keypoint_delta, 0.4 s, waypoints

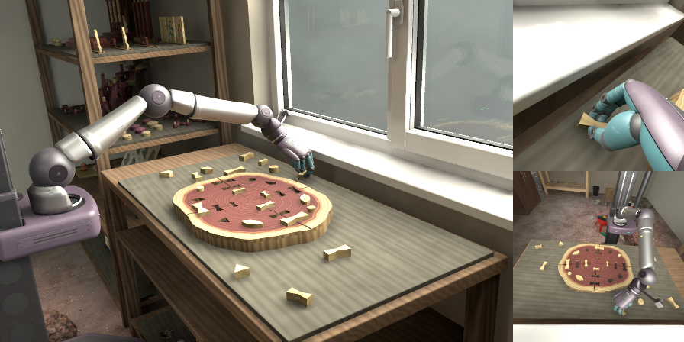R 123 550 1612, 14 97 19, 81 0 -59, 5, tips 15 37 124, 24 56 125, 6 57 125, -10 40 59, -21 40 54. Base. Camera 582, -2 31 95, 100 6 0

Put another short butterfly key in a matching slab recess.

R500468497504501498495501504t503522491i498489496m499491496r500501497l500501498 B500500500
